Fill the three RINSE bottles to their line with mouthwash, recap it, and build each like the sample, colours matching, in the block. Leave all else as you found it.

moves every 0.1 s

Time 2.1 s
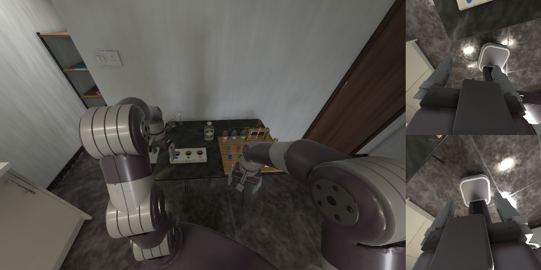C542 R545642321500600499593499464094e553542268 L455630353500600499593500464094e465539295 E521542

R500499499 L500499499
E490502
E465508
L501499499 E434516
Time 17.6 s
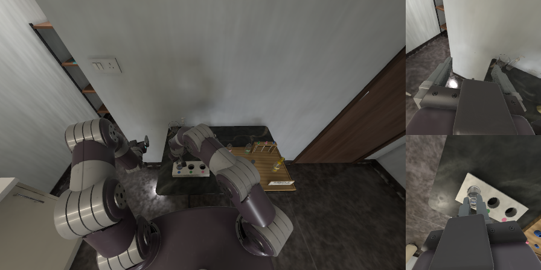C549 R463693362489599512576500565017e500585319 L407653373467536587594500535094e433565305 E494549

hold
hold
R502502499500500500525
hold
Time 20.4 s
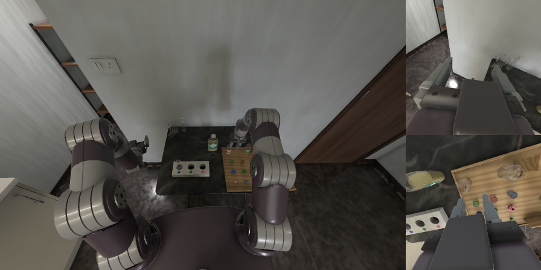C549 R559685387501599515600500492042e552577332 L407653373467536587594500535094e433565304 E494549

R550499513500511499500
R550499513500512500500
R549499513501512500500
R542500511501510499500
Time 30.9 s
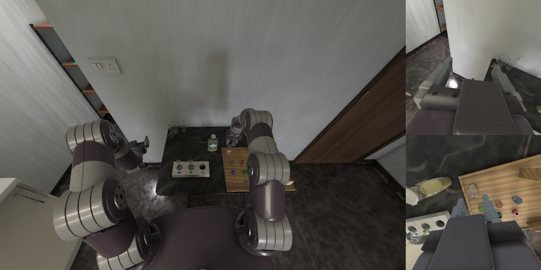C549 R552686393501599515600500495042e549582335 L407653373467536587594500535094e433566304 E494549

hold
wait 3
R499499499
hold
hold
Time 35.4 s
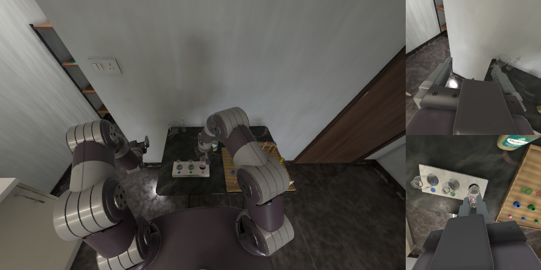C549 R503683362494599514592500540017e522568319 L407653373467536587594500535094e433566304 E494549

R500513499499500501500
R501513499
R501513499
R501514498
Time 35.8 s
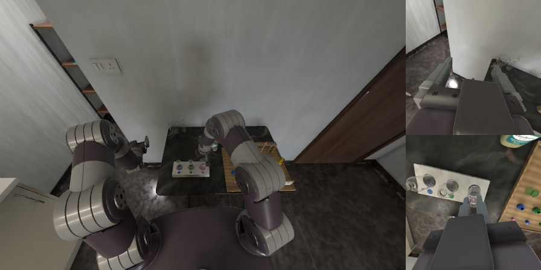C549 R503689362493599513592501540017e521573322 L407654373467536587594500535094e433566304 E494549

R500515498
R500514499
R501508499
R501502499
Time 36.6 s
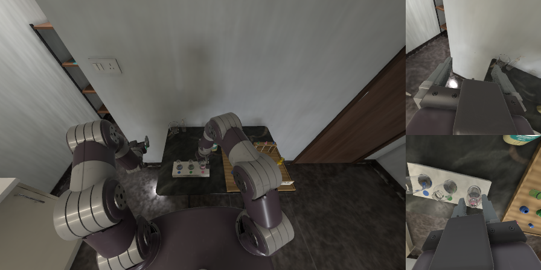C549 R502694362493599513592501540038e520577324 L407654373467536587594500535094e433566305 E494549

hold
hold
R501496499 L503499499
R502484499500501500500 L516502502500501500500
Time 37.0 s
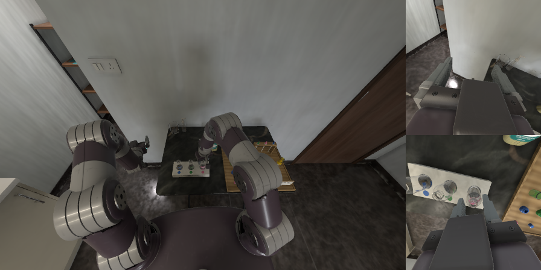C549 R503694362493599513592501540042e520577324 L408654374468536587594500535094e434566304 E494549

R504473500499505500514 L531505505500502500500
R512474500498518502500 L544507508500504500500
R522481499498533503500 L551508509500505500500
R528487499497543504500 L554509510500505500500
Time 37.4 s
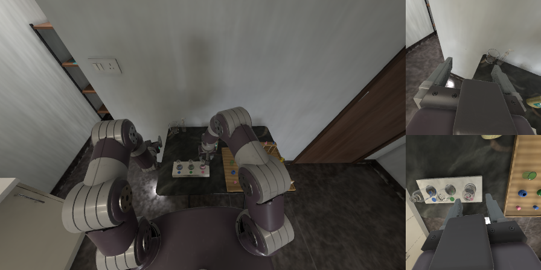C549 R509684362495599513600504506056e524569320 L427657377472536589595500530094e444569309 E494549

R530490499496547504500 L554509510500505500500
R530491499496547504500 L553510510500505500500
R530490499497547504500 L553509509500505500500
R531491498496548504500 L553509509500505500500
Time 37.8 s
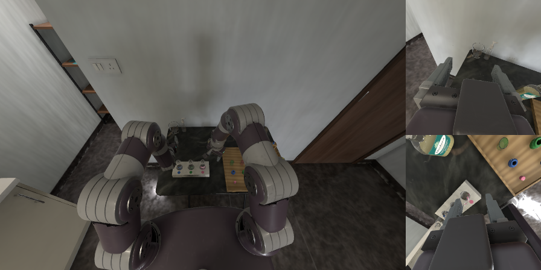C549 R522680362497599510578509438056e531565319 L450662382478536591597500523094e459573312 E494549

R530491498496548503500 L553509509500505500500
R530491499497548503500 L553509510500505500500
R530491499497547502500 L552509510500505499500
R529490499497547502500 L552509509500505499500
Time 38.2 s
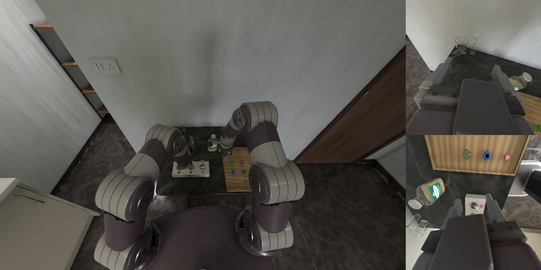C549 R535676362499600507517507402056e538562319 L473666387484536592599500517094e473579313 E494549

R529490499498548502500 L552509509500505500500
R529491498498548502500 L552509509500505500500
R529491499498548502500 L553509509500506499500
R529490499498548501500 L552509509500506499500
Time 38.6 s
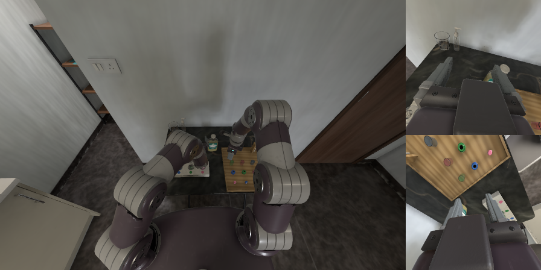C549 R547673361499600504446503416056e546559318 L496671391491536593600500510094e486586313 E494549

R528490499498548501500 L551509509500505500500
R528491499498548501500 L548512508500505500500
R527491499498546501500 L544517507500504500500
R523492498498540500500 L536526505500503500500
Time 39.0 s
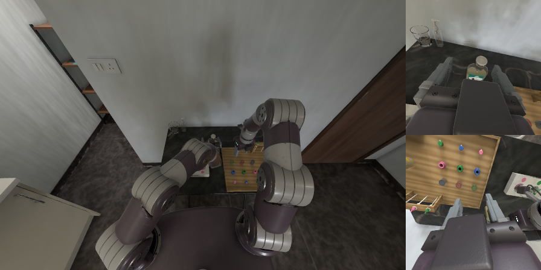C549 R559669361499600501404500470056e552558316 L516678395495536593600501505094e496596312 E494549

R518493499498531500500 L527535502
R509496499499517500500 L518536500500502499500
R502498499 L511530500
R499499499500500499500 L504516499
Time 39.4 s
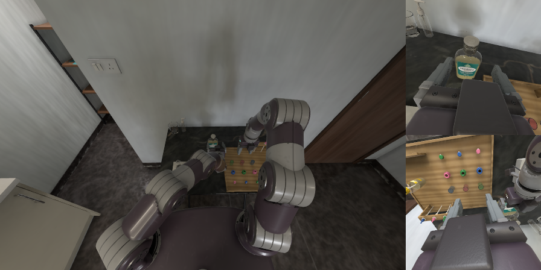C549 R563668361499600500400499492056e555558316 L523691396497536593600500503094e501613312 E494549

L499504499
hold
hold
hold
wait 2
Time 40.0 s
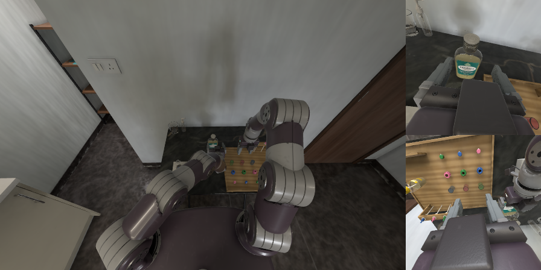C549 R563668361500600500400500492056e555558316 L524693396497536593600500503094e501614312 E494549

hold
R498498498 L499498500
hold
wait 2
L492509506500498500500
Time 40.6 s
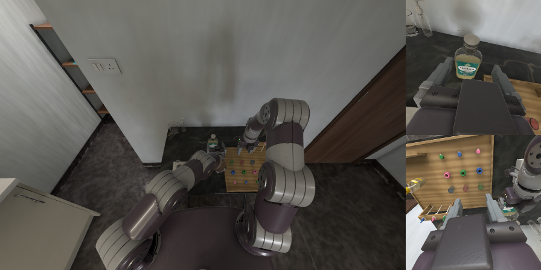C549 R563668361500600500400500492056e554558316 L524692396497536593600500503094e501614312 E494549

L487519514500496500500
L489525520
L494525523
L496523522
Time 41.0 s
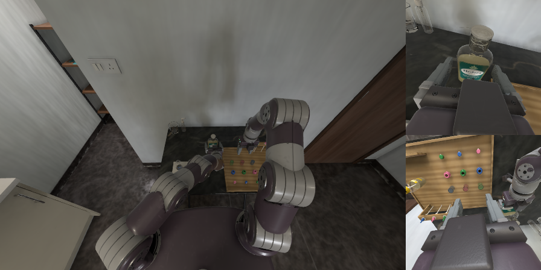C549 R563668361500600500400500492056e554558316 L520701403494536593600500507094e497628315 E494549

L498520518
L498511510
hold
hold
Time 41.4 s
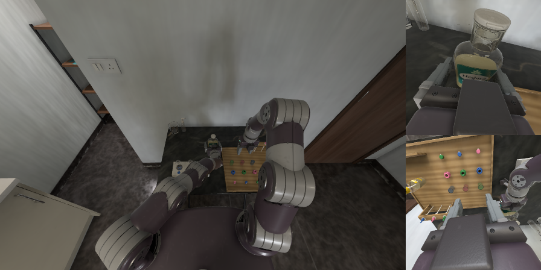C549 R563668361500600500400500492056e555558316 L519708410494536593600500507094e495639315 E494549

L500499499500500500460
L500499499500500500460
L499500499500500500460
L499499499500500499490
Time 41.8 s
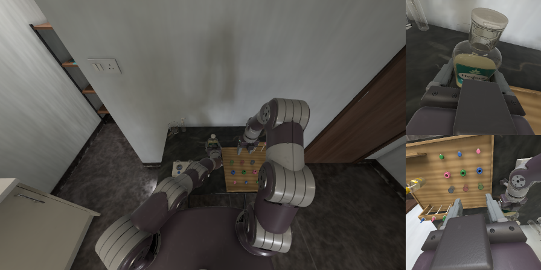C549 R563668361500600500400500492056e554558316 L520708410494536593600501507080e495640315 E494549

L499499499500500499490
L499500499500500500490
hold
hold
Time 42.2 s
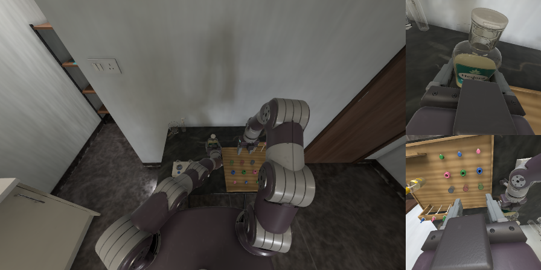C549 R563668361500600500400500492056e554558316 L520708410493536593600501507080e494640315 E494549

L498499499500500499500
hold
hold
R499499499
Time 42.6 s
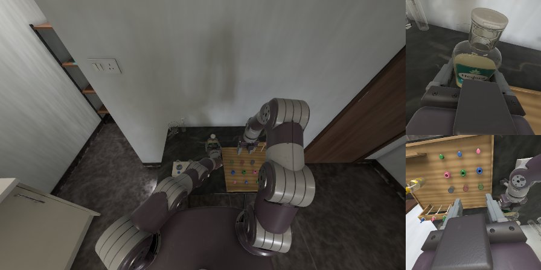C549 R563668361500600500400500492056e554558316 L519708410494536593600500507080e494639315 E494549

hold
L500498498
L502492492501501500500
L507486484501502500500
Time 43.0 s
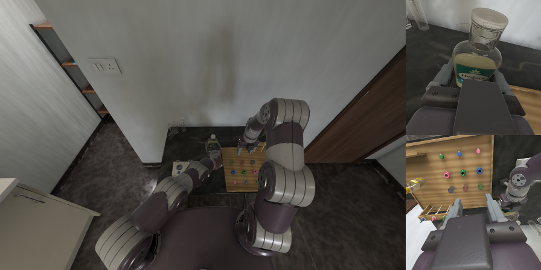C549 R563668361500600500400500492056e555558316 L520708408494536593600501506080e495637314 E494549

L513487472501504500500
R497499498 L517493459501505500500
R484501498500496500500 L515496453501506500500
R468503498500491500500 L509498452500506500500
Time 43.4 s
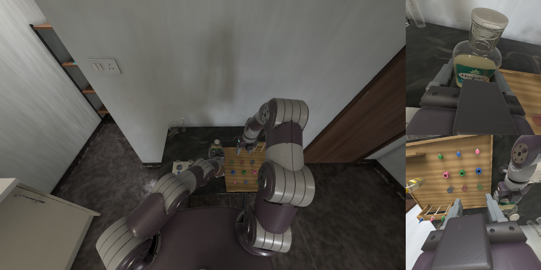C549 R560668361500600500401500490056e553558316 L526705393502535593600501498080e501626310 E494549

R455505498500487500500 L504499451500507500500
R448507498500485500500 L502499450501507500500
R445507498500484500500 L502499452501506500500
R447508498501485501500e484504501 L502500457501505500500e512493484
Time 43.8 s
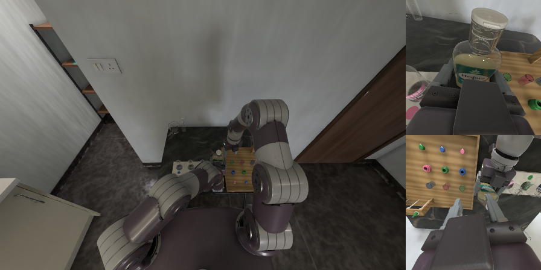C549 R539671361501600499405501469056e542559318 L527705371511536593599500488080e505619302 E494549

R461512498501489501500 L502504472501503500500
R476515498500493500500 L501507488501502500500
R488510499 L500506497
R496503499500499501500
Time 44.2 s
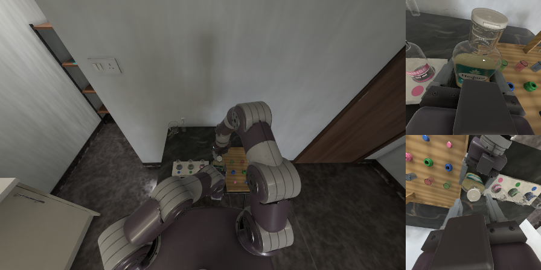C549 R528676360501600499409501458056e535563320 L528707364514535593599501485080e508620300 E494549

hold
hold
hold
hold
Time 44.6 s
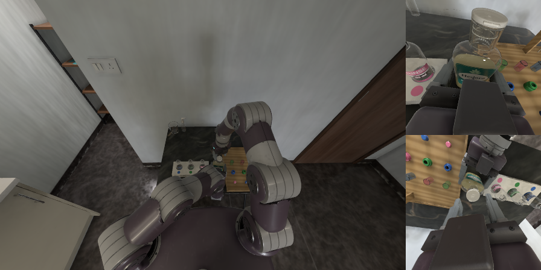C549 R528676360500600500409500457056e535563320 L528707364514535593599501484080e508620300 E494549

R500510498
R501520496
R501523496
R500520498501500500460
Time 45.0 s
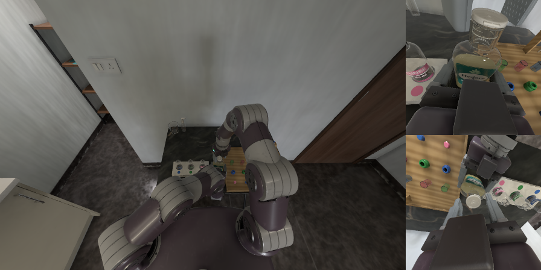C549 R528683359500600499409500457056e535567323 L528707364514535593599501485080e508620300 E494549

R500512499501500500460
R499503499500500500465
hold
R500503498500496500500
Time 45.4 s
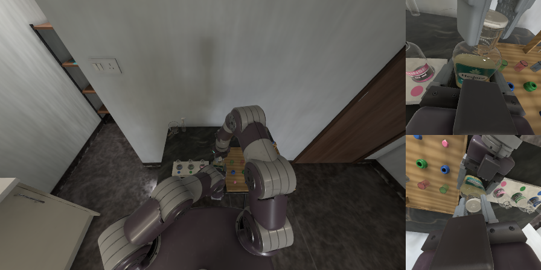C549 R528686360500600500409500457034e535569324 L528707364514535593599501485080e508620300 E494549

R500503498500477500500
R499503498500456500500
R499503499500446499500
R500503499500444499500
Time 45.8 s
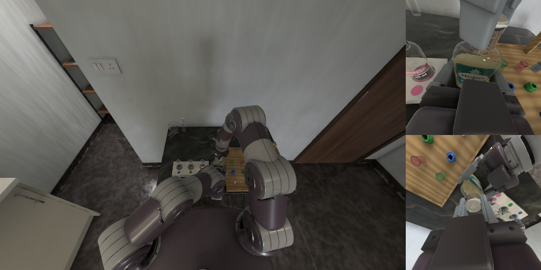C549 R528685360500600500443500418034e534569324 L528707365514535593599501485080e508620300 E494549

R500503499500444499500
R500503499501445499500
R500503499501445499500
R500503499501445499500
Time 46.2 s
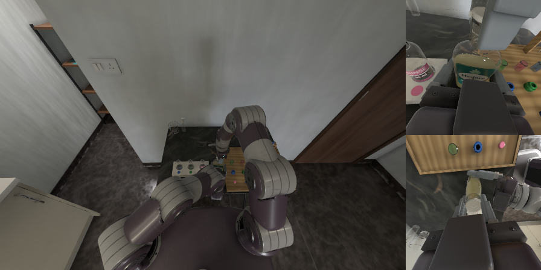C549 R528685360499600499522499402034e535569324 L528707364514535593599501485080e508620300 E494549

R500503499501445499500
R500503499501444499500
R500502499501444499500
R500502499501445500500
